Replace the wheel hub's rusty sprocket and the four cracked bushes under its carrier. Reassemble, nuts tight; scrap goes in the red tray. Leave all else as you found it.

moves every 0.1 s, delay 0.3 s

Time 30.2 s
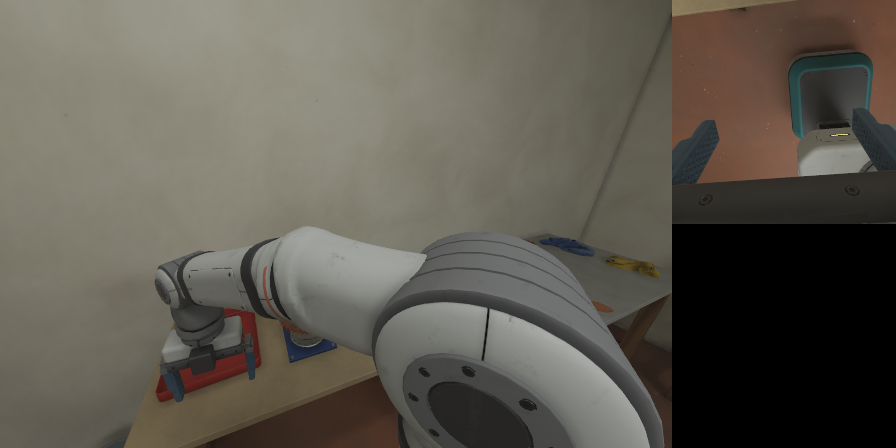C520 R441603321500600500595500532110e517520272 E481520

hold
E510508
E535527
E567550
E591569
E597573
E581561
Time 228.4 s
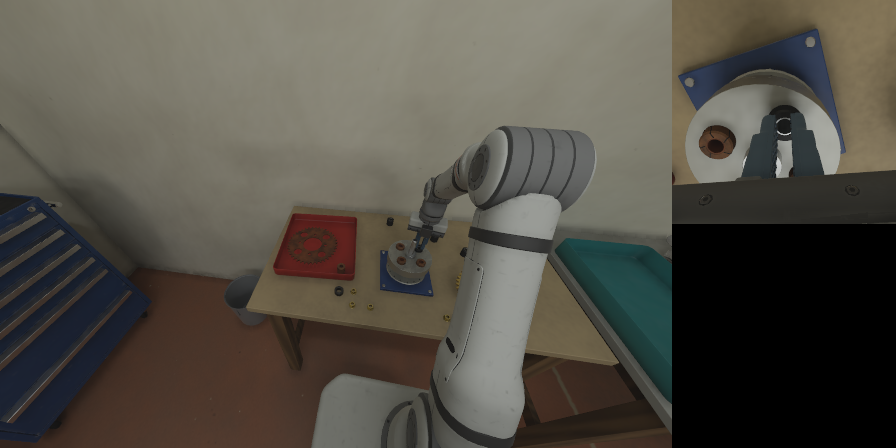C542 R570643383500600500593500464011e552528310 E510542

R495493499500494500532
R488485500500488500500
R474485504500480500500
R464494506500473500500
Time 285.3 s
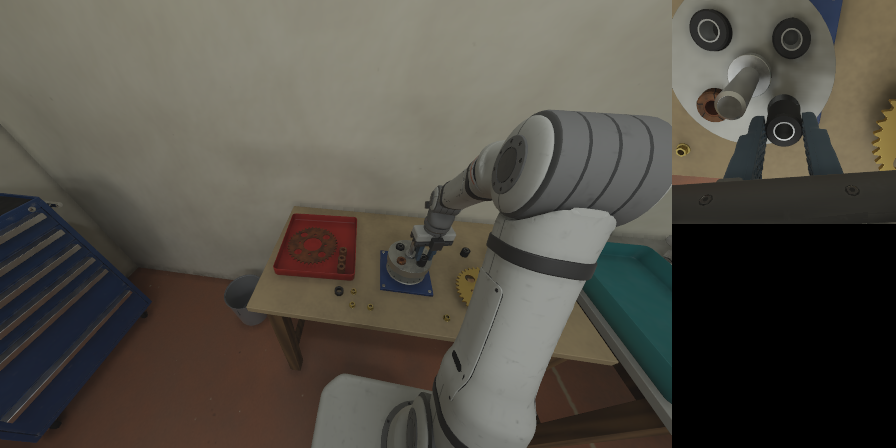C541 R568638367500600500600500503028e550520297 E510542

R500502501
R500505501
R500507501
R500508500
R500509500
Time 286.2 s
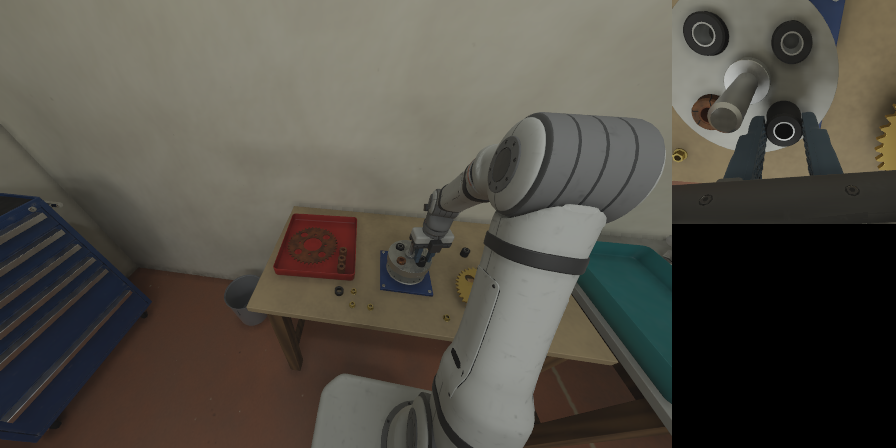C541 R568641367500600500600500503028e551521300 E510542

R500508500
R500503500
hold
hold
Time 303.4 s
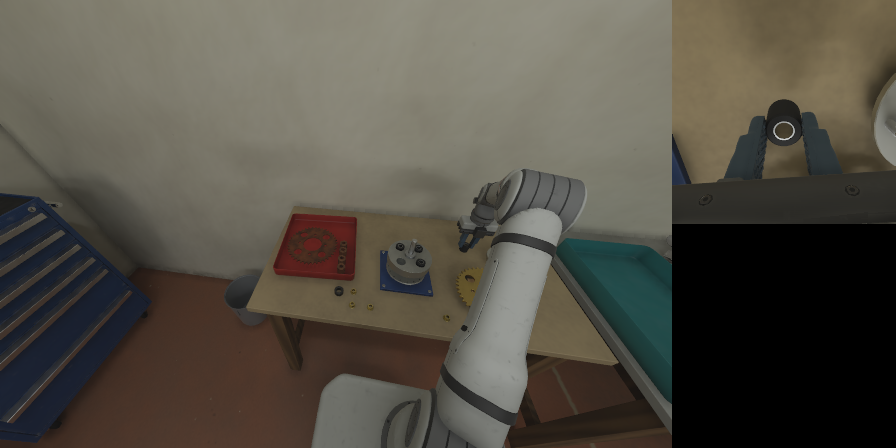C541 R621655395500600500599500483028e578549324 E510542

R458467484499502500500
R458467484499502500500
R458467484500503501500
R457468483500503501500
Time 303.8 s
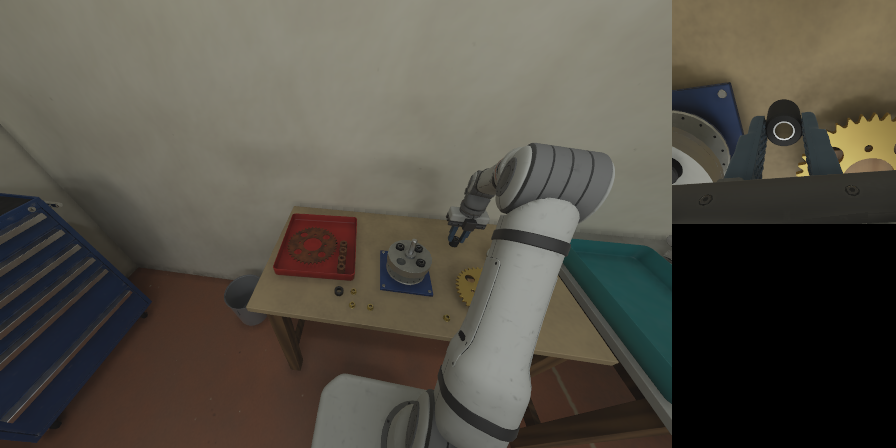C541 R601638388500600501598500480028e567534314 E510542

R456470483
R455474483499502500500
R453481482499503500500
R452491482
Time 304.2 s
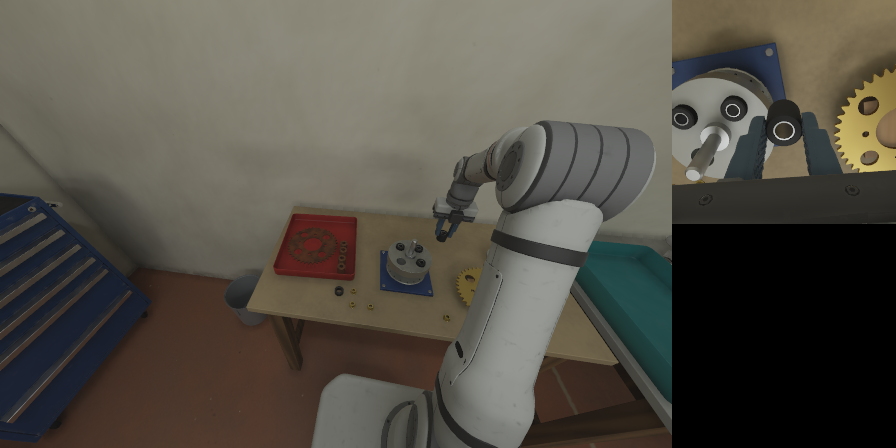C541 R583625381500600501597500476028e556524302 E510542

R457508484500502501500
R466525487500502501500
R478539492500502501500
R487544496500502501500
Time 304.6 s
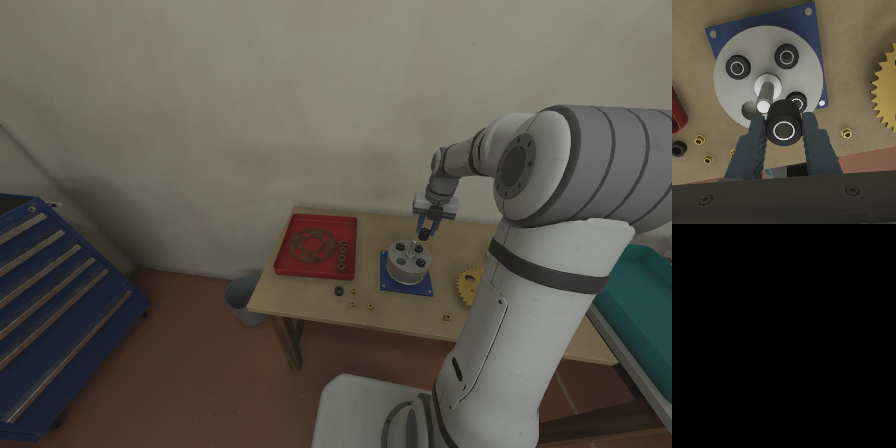C541 R563617373501600500596499473028e546518291 E510542

R494538498
R498526499500501500500
R500512500
R500504500
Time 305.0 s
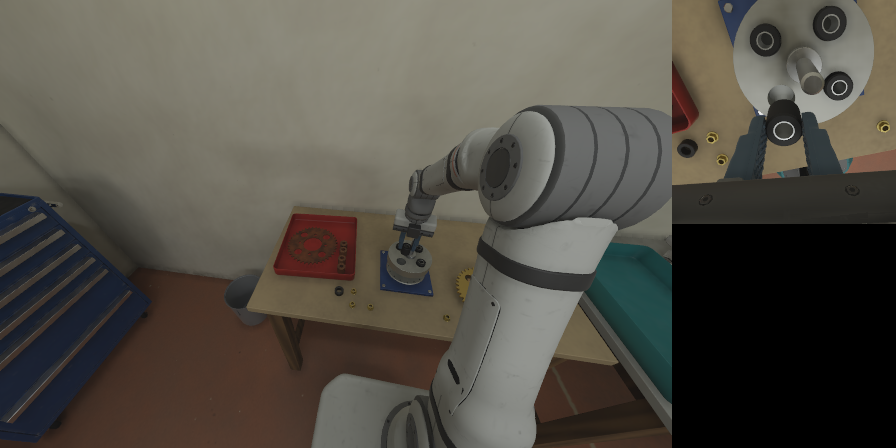C541 R552631369500600500595500470028e544519294 E510542

hold
hold
R501501499
R501503499
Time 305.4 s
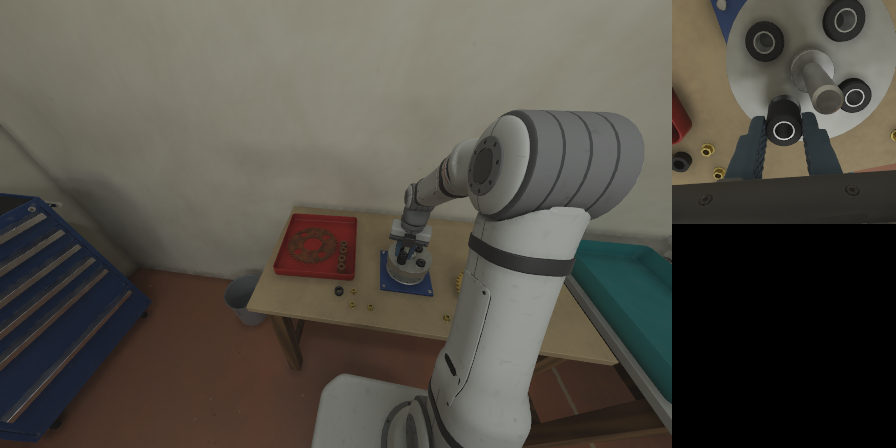C541 R552638369500600500595500469028e544520298 E510542

R500505500
R500506501
R500508500
R500510500
R500513499
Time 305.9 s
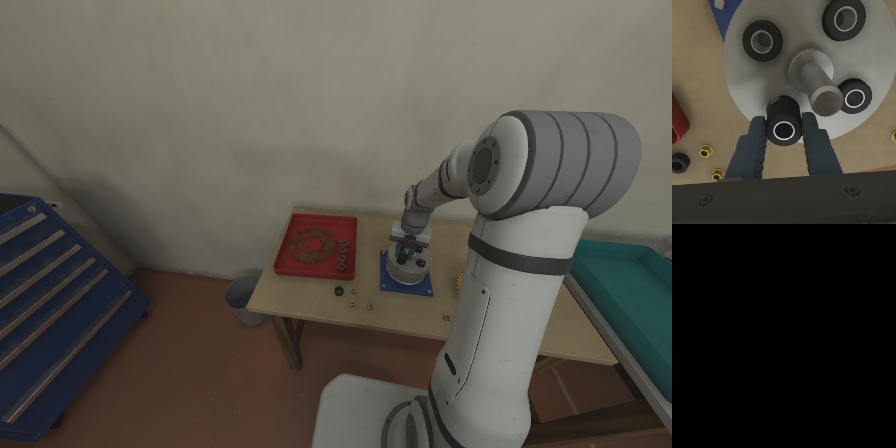C541 R552639369500600500595500469028e544521299 E510542

R500515499
R500516499
R500515499
R500509499
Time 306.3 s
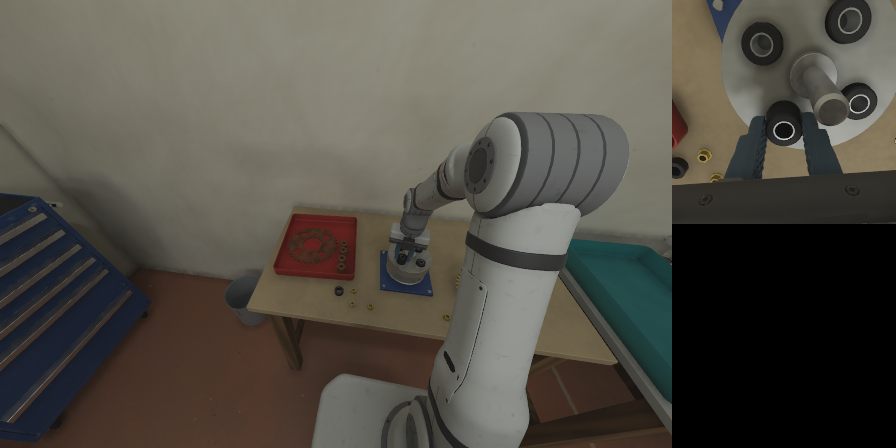C541 R552642370500600500595500469028e544521301 E510542

R500503499
R500502499
hold
hold
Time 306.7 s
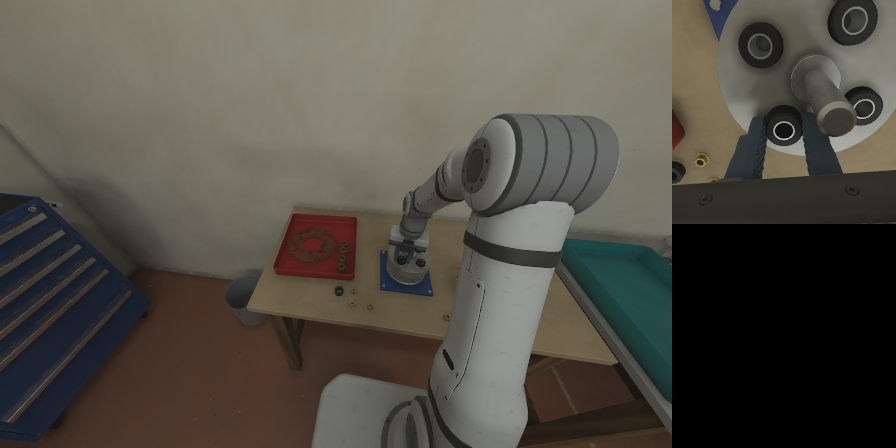C541 R552644370500600500595500469028e545522302 E510542

R500500500500500500500
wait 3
R500500500500500500510
R500500500500500500508
hold
hold
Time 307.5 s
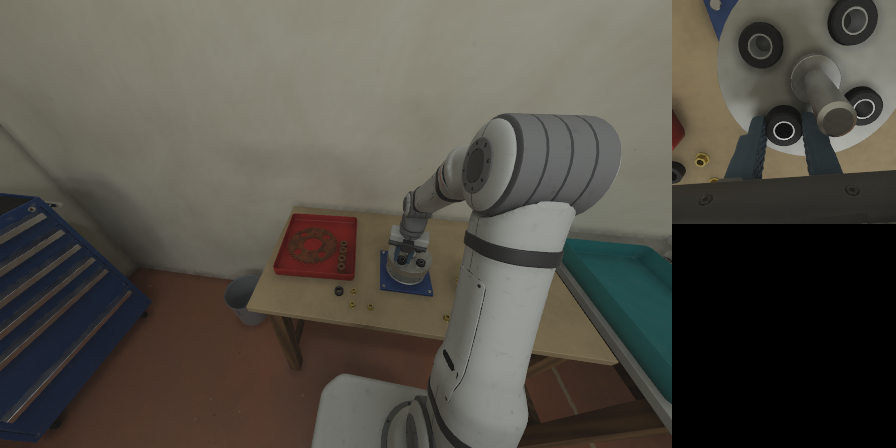C541 R552644369500600500595500469028e544522301 E510542

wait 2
R500496499
R500492499
R500490499
R500491500
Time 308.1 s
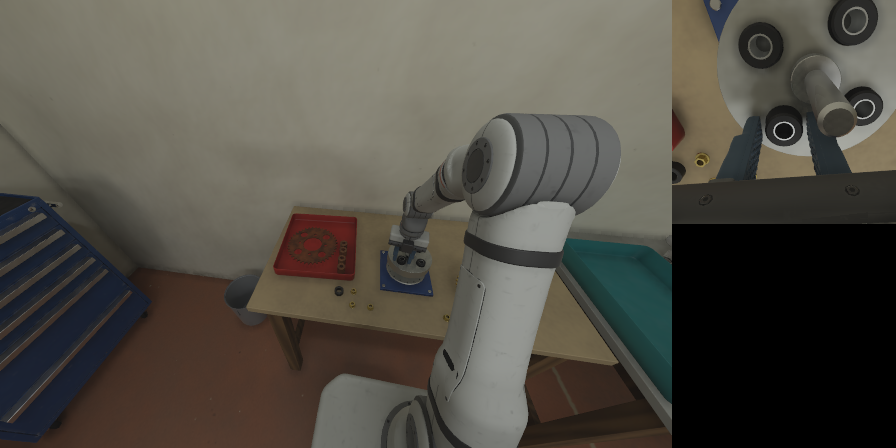C541 R552644369500600500595500469036e544522301 E510542

R500495500
hold
hold
hold
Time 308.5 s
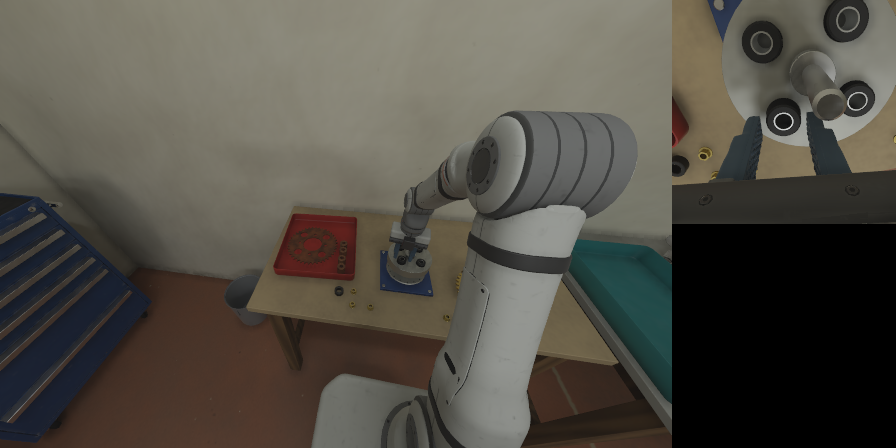C541 R552640369500600500595500469036e544521299 E510542

R500499500500500500475
hold
hold
hold
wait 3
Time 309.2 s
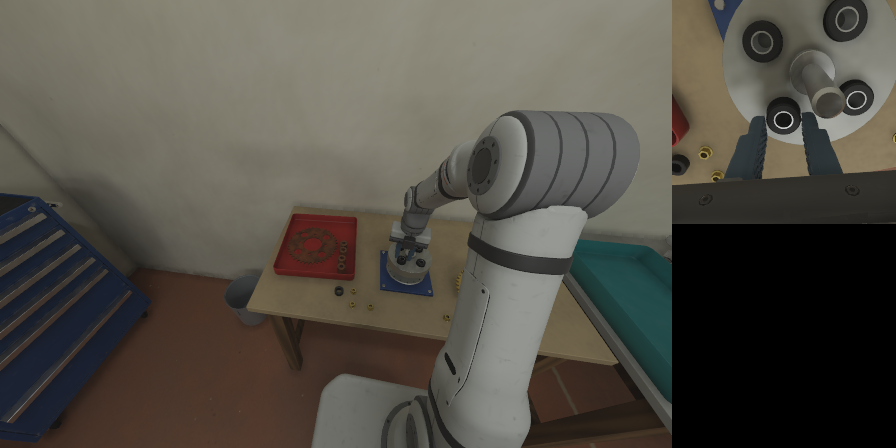C541 R552640369500600500595500469024e544521299 E510542

hold
R499501500
R499503500
R500505500
R500506500
R500506500
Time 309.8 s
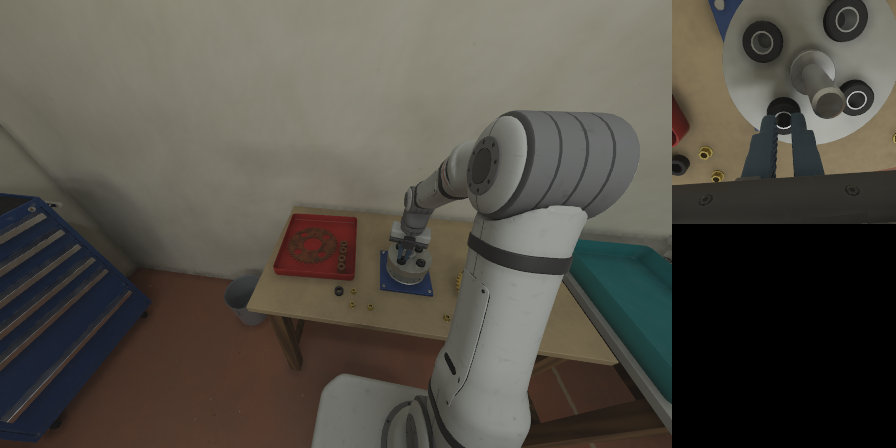C541 R552640369500600500595500469011e544521299 E510542

R500507500
R500509500
R500512500
R500514500
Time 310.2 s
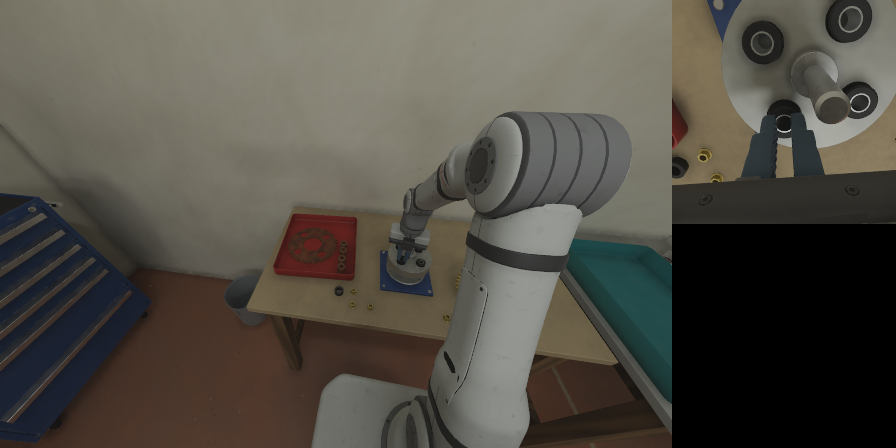C541 R552642369500600501595500469011e544521300 E510542

R500515500499500500500
R500514499
R500516499
R500519499
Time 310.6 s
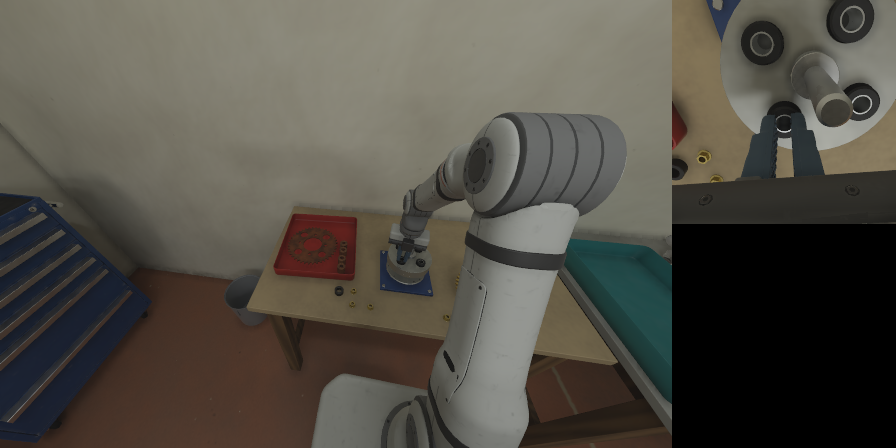C541 R552643370500600501595500469011e544522301 E510542

R500501501
hold
hold
R500501498
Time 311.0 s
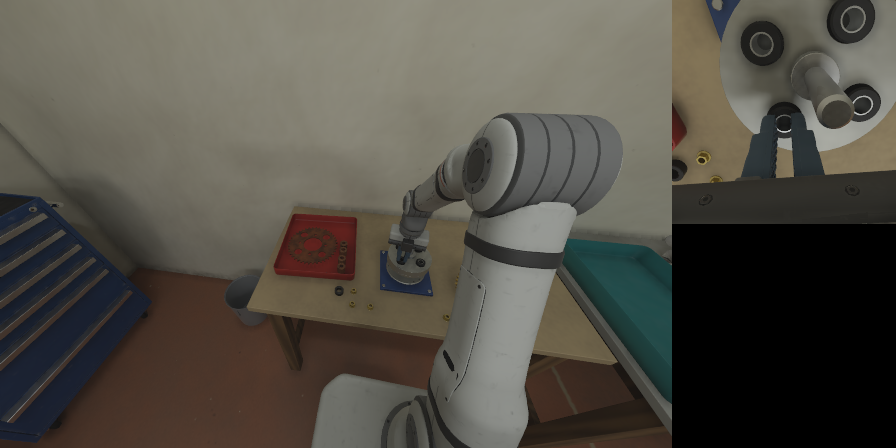C541 R552643370500600501595500469011e544522302 E510542

hold
hold
R501490498500500500540
R503478498500499500540
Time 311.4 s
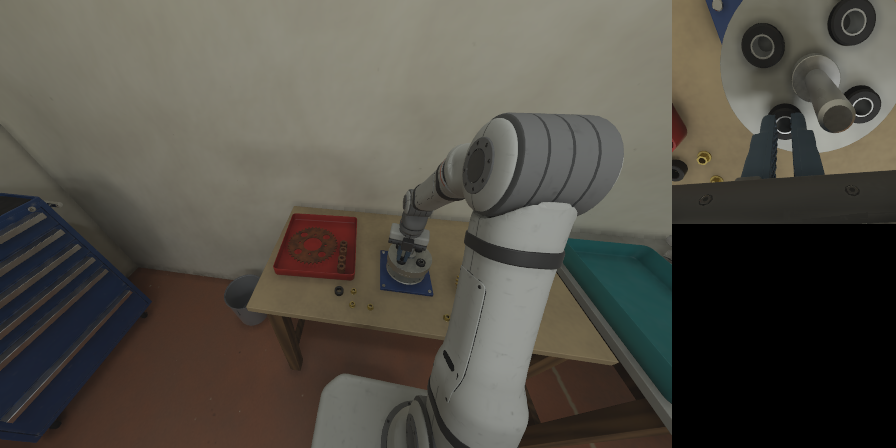C541 R552643370500600500595500469011e544522301 E510542

R510464500500498500540
R518458502500498500540
R532464503500498500500
R544474504
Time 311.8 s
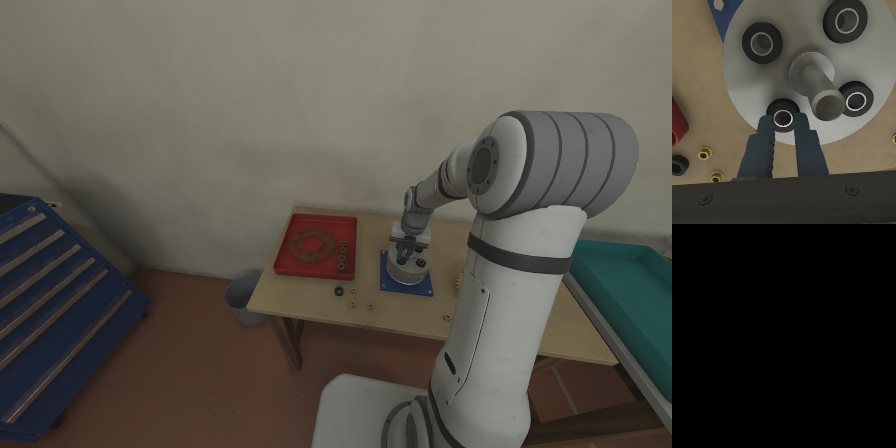C541 R552639369500600500595500469020e544520298 E510542

R551487506500498500500
R553497507
R554505506500498499500
R554509506499498499500
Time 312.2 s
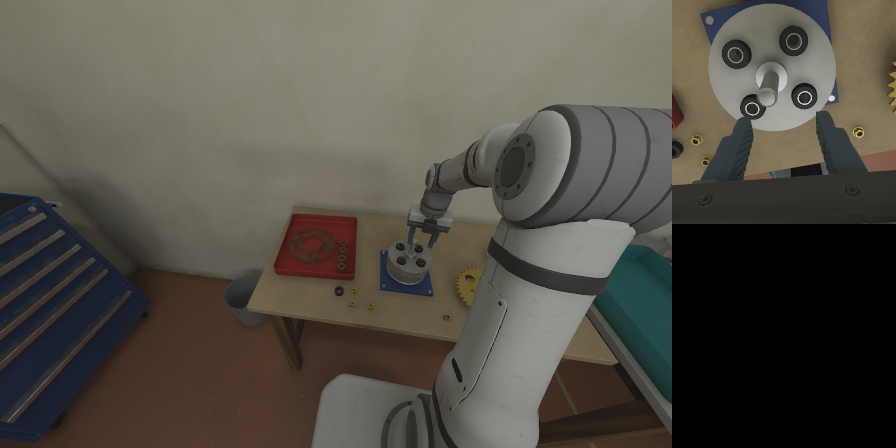C541 R565624370500600500596500472056e548518292 E510542

R553512506500498499500
R553514506500498500500
R553514505500498500500
R553514506500498499500
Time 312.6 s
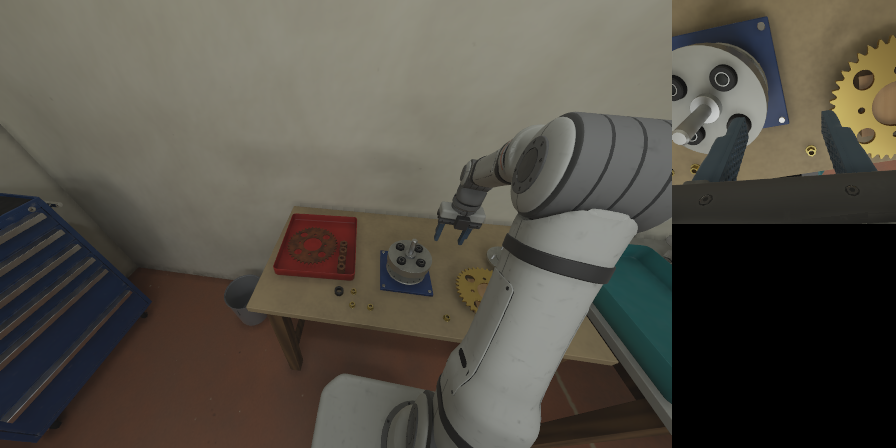C541 R588624373500600500597500475060e557522298 E510542

R552514506500498499500
R552514506500498499500
R553514506500498499500
R553513506501498499500
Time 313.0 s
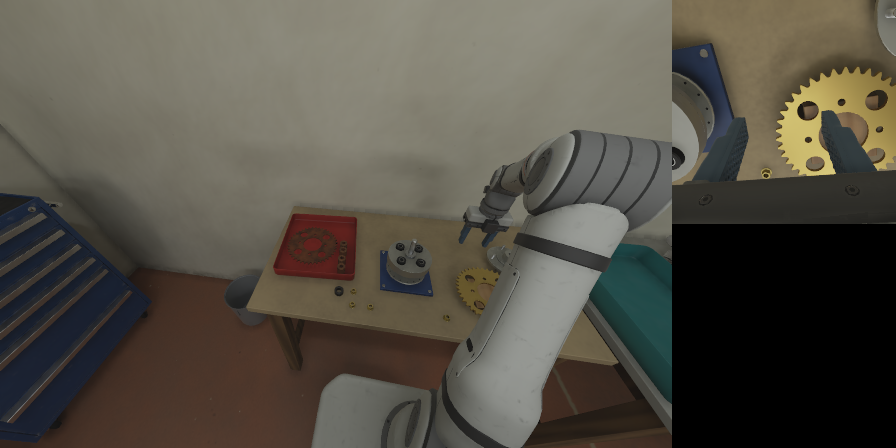C541 R611630375499600500598501478060e569529305 E510542

R552513505501498500500
R552514505500498500500
R549517506500498499500
R543519505500498499500
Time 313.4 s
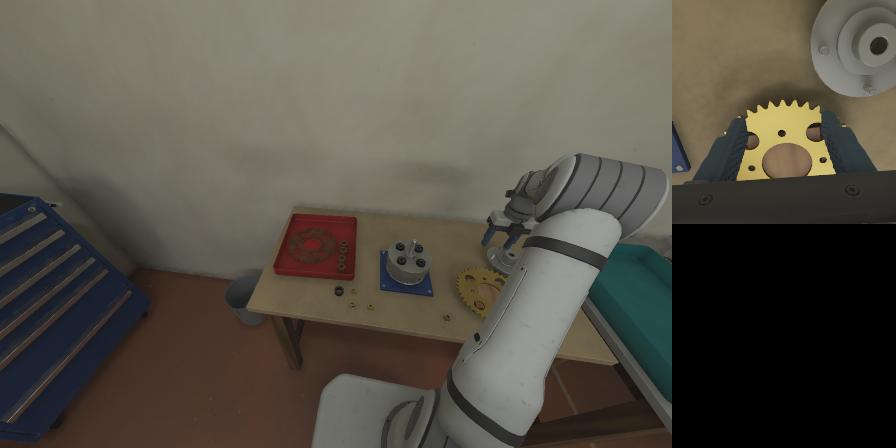C541 R633636378500600500598500481060e582539311 E510542

R528519503
R514518501
R504511501
hold
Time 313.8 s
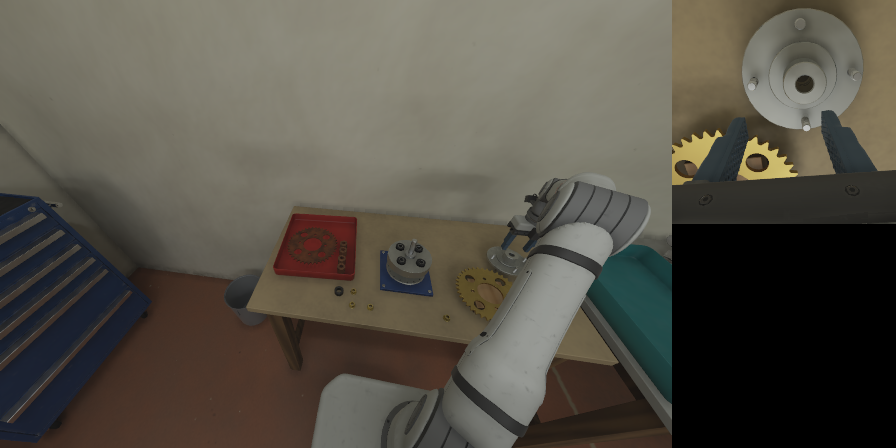C541 R654643380500600500599500484060e595553316 E510542

hold
hold
R501506505
R501514509
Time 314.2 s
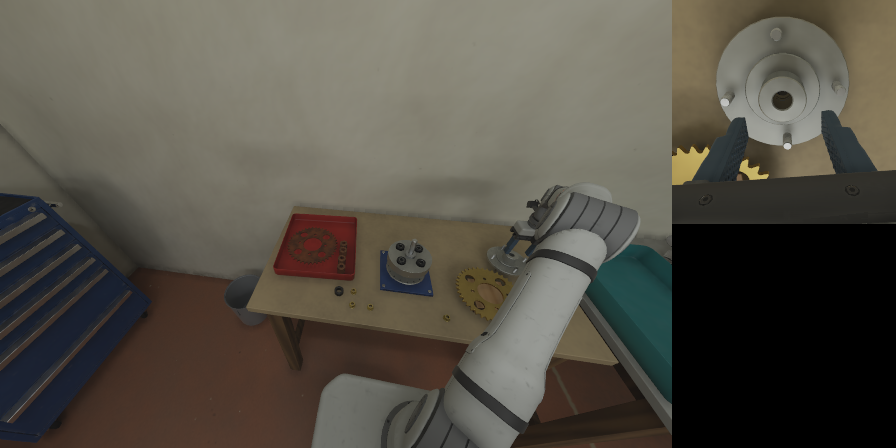C541 R658648381500600500599500484060e598558317 E510542

R501521508
R501521504
R500517501
R499513501
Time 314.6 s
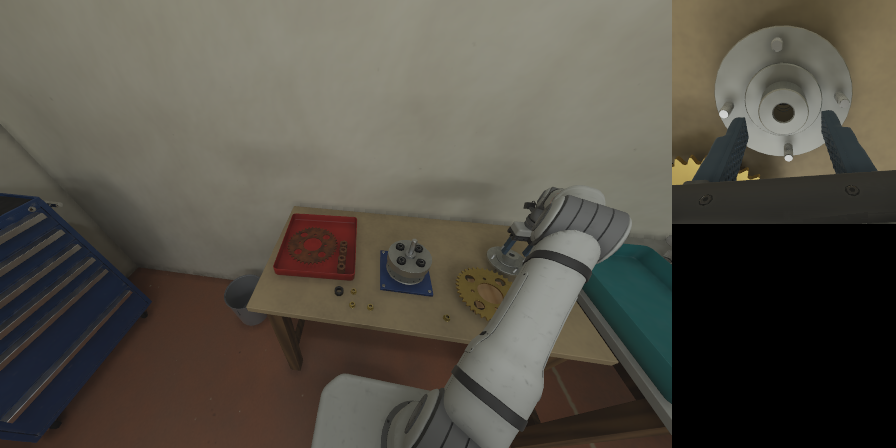C541 R658652383500600500599500484060e598560319 E510542

hold
R500502500
hold
hold
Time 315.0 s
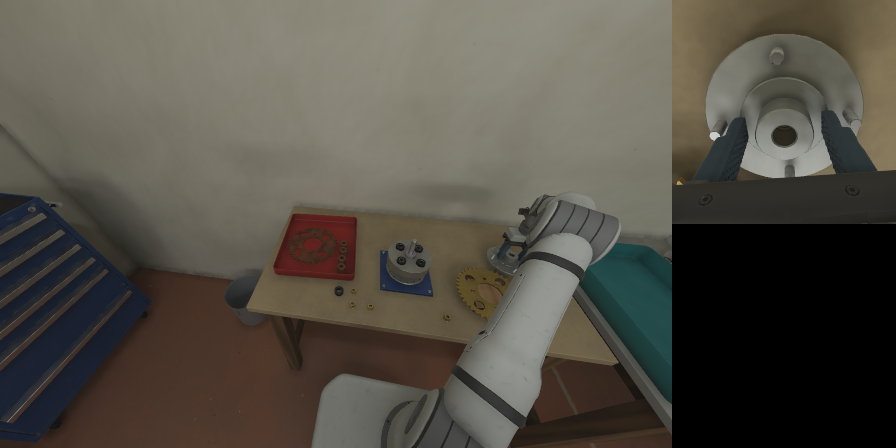C541 R658659384500600500599500484060e600564321 E510542

R500500499500499500460
R500500499500499500460
R500499500500500500460
R500499500500500500460
R500500500500500500460
R500500500500500500490
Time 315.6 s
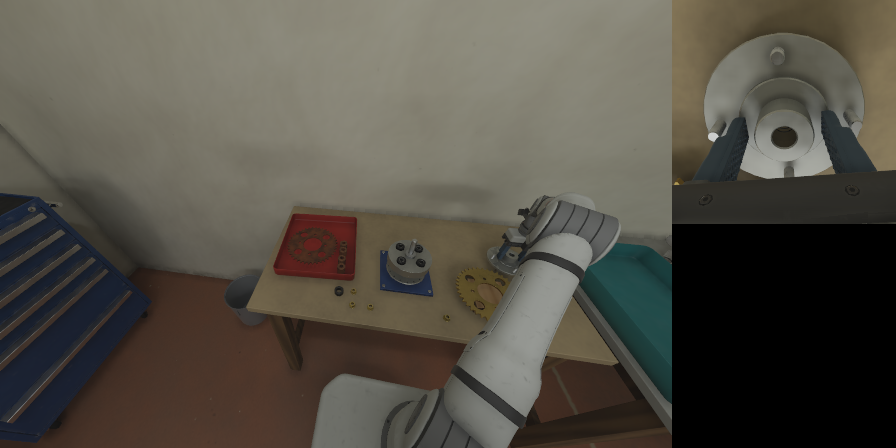C541 R658659384500600500599500485055e600564321 E510542

R500500500500500500490
R500500500500500500490
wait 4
R499491500
R497480500
R490466499
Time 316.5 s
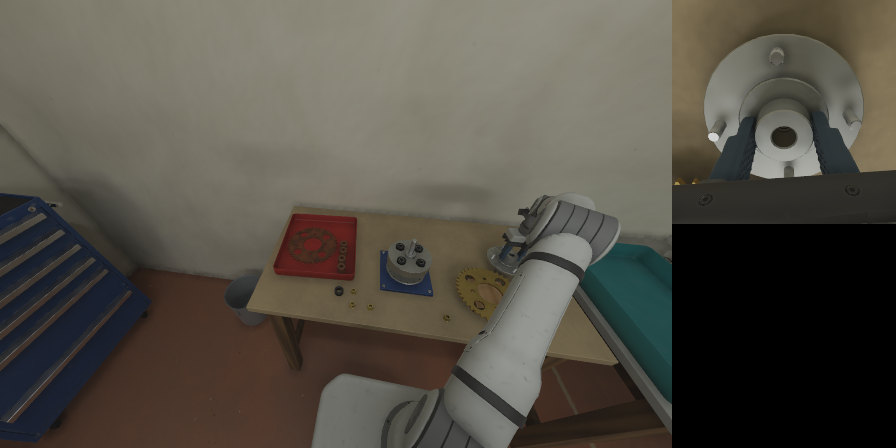C541 R658659384500600500599500485044e600564321 E510542

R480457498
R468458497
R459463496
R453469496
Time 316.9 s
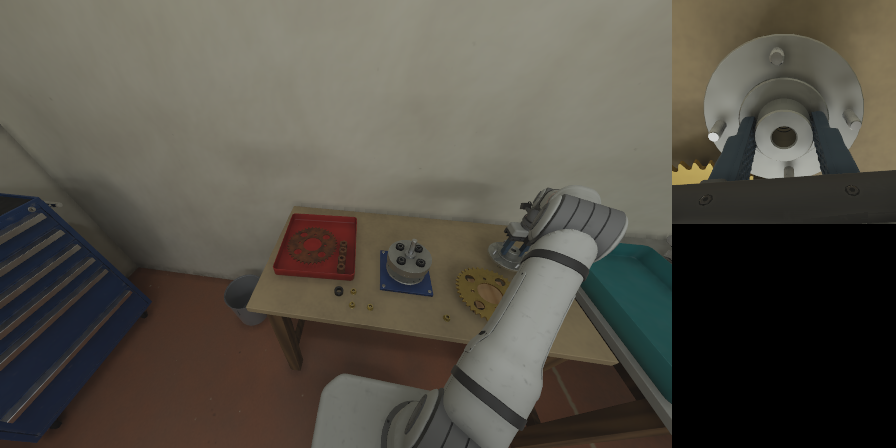C541 R655650383500600500599500485044e598560319 E510542

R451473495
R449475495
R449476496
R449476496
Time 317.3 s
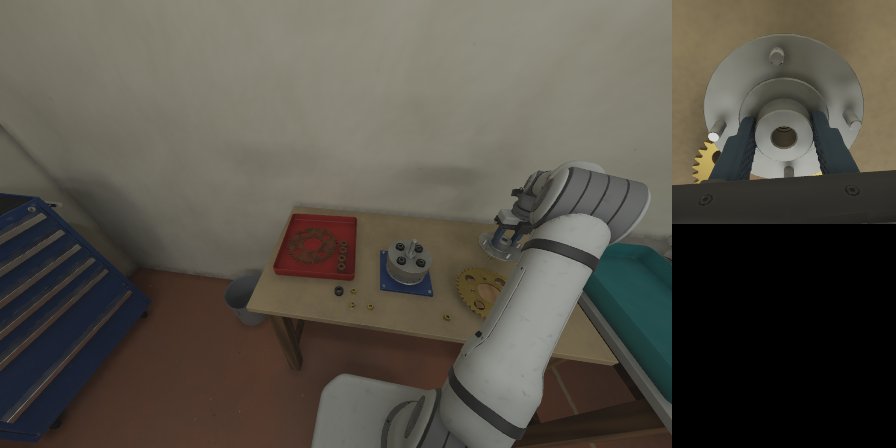C541 R637636382500600500599500485044e586545314 E510542

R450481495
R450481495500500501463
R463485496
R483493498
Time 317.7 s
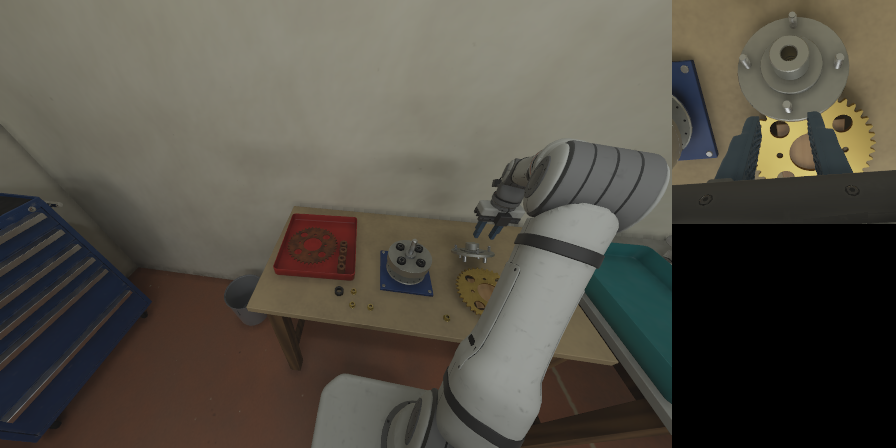C541 R616626380501600500599499485034e573532308 E510542

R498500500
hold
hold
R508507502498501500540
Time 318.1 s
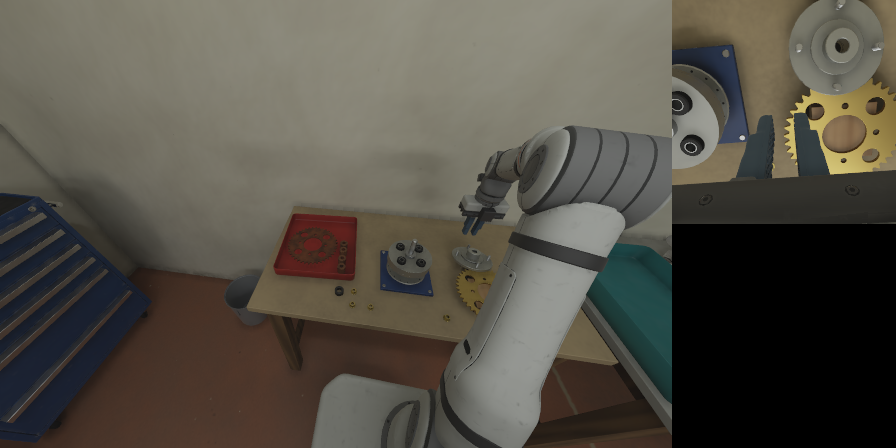C541 R604621379500600500599500485016e564526303 E510542

R518516505496502501540
R529525509493503501540
R535531510491504501540
R536535510491505502540
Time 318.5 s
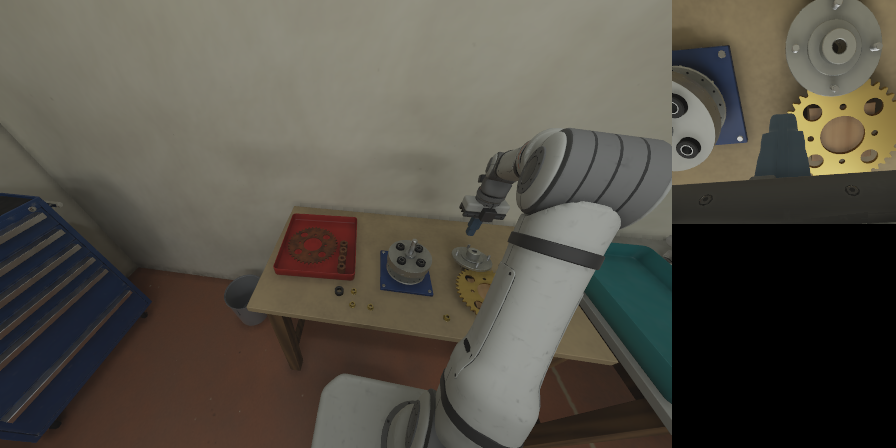C541 R606624380500600498599500484000e565527305 E510542

R532536509491505502538
R521531506493503501500
R509524503496502500500
R502512500
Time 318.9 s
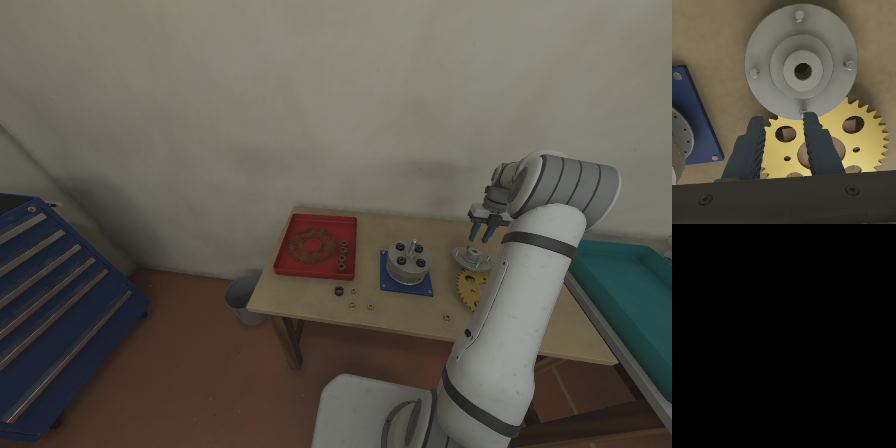C541 R620637384496599486598501478035e576541317 E510542

hold
hold
hold
R501508502500499500500
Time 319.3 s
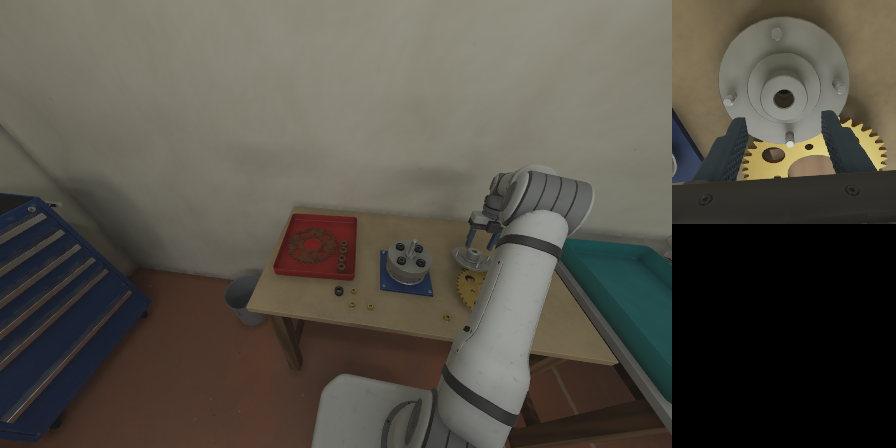C541 R624646385495598480597500475060e582551324 E510542

R502516504
R501522504500498500500
R501522501500498500500
R500519498
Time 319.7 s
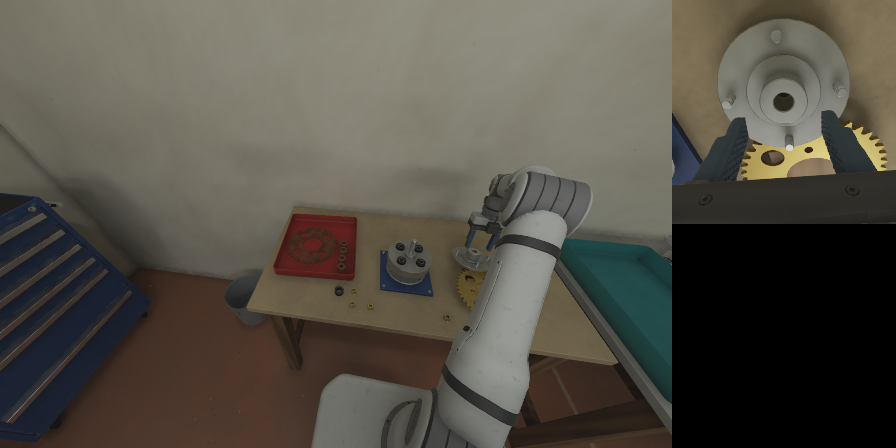C541 R624648386495598480597500476060e582552325 E510542

R500513498
R499506499
hold
R500500500
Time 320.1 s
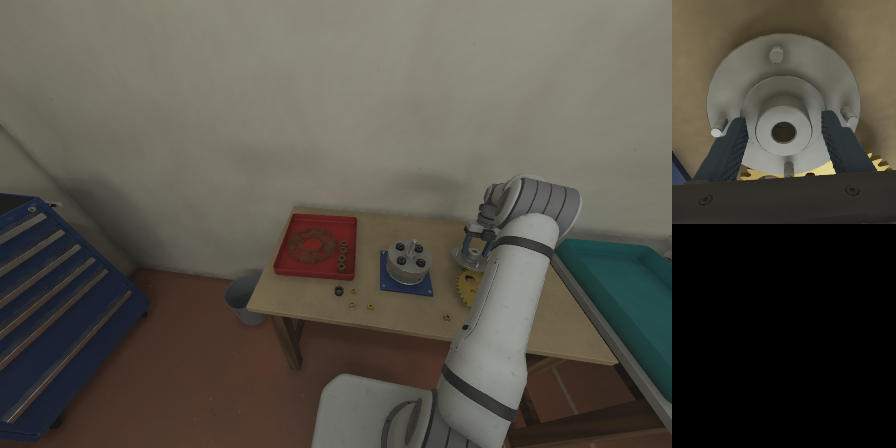C541 R625656386496598480598500478060e584556327 E510542

hold
R500500500500500500460
R500500500500500500460
R500499500500500500460
hold
R500499499500500500460
R500500499500500500460
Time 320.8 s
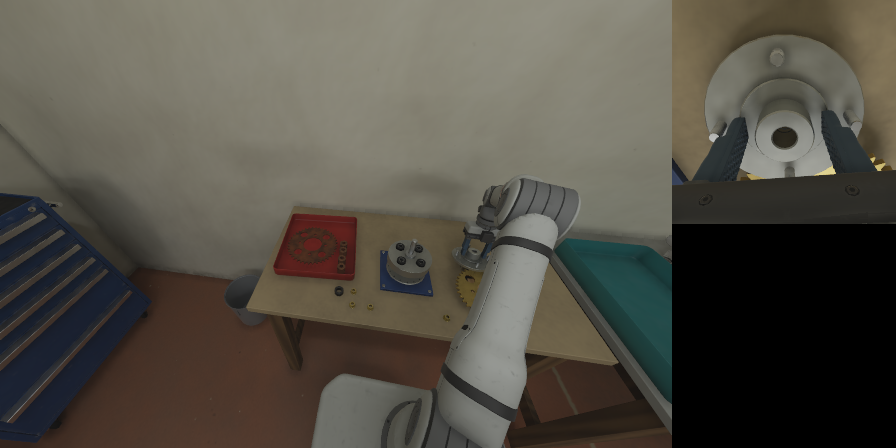C541 R624658386496598480598500478060e584557327 E510542

R500500499500500500490
R500500499500500500490
R500500499500500500490
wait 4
R500494501
R501487503
R501481505
R501479505
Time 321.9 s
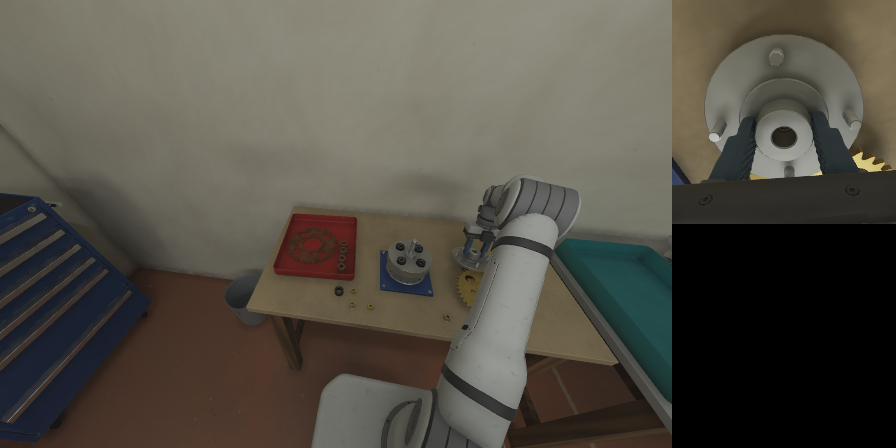C541 R624657386496598480598500478044e584556327 E510542

R501479505
R501482504
R500489501
R500495500
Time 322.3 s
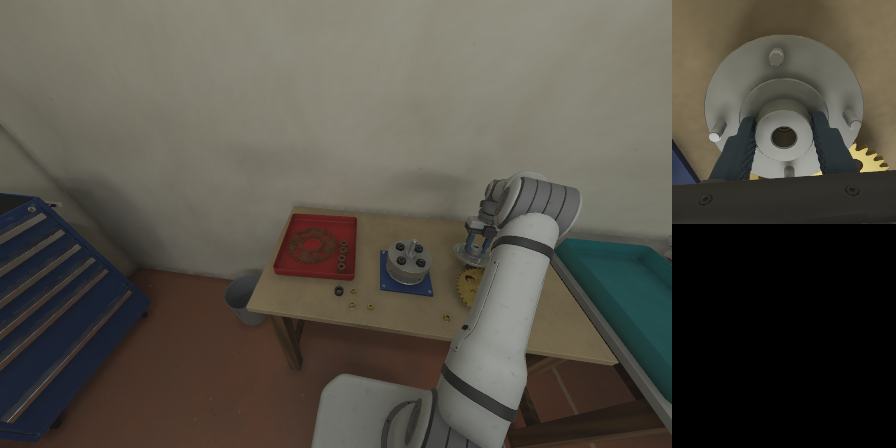C541 R625653387496598480598500478044e583555327 E510542

hold
hold
R499488500
R498476499501500500500
R492463498502499500500
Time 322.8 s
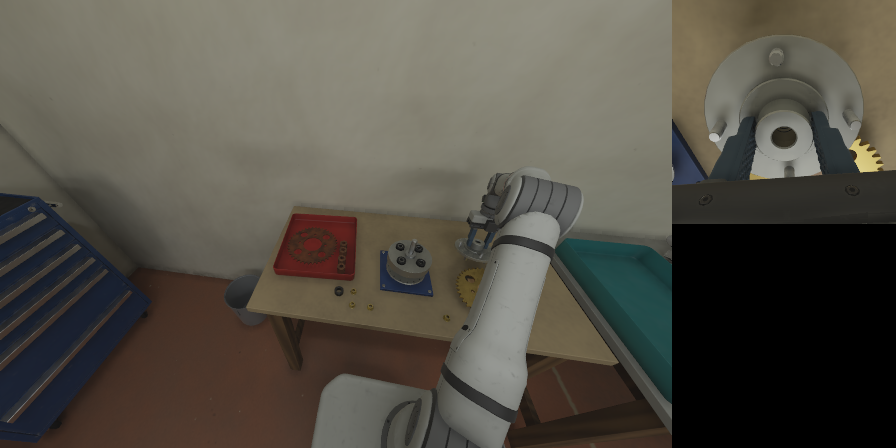C541 R625648388496598480598500478044e583555326 E510542

R484457496503499500500
R472456495503499499500
R463460492503499499500
R456465491504498499500
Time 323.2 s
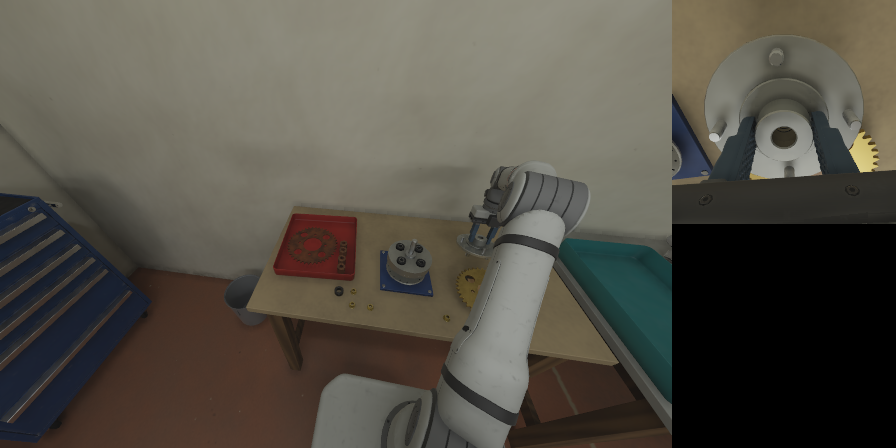C541 R624640388496598482598500478044e581550324 E510542

R452470490504498499500
R449474489503499500500
R449476489503499500500
R449477490504499500500
